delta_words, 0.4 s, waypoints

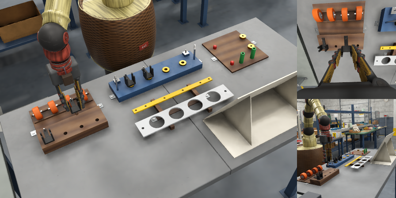R -303 840 768, -1 100 -1, 88 1 47, 36. Camera 992, -4 73 68, 100 5 0

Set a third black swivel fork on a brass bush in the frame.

R right 116 up 9 away 100 tipaway 1 close 8
